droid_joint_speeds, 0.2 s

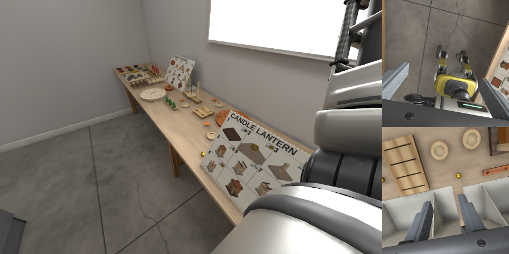R joints 150 30 69 112 46 61 -50, -21 -564 1123, -1 0 -100, -100 0 1, 40. L joints 157 31 -107 83 146 -115 57, 305 153 1414, 0 0 -100, 0 -100 0, 110. Torso joints 488. Base. Head -35 40. Camera 110 -48 1371, 63 -44 -64, -57 -82 0

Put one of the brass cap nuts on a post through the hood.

[0.26, 0.30, -0.19, 0.35, 0.24, -0.47, -0.63, 0.63, 0.00, 0.00, 0.00, 0.00, 0.00, 0.00, 0.00, 0.00, -0.001, 0.000, 0.000, 0.00, 0.00, 0.00]
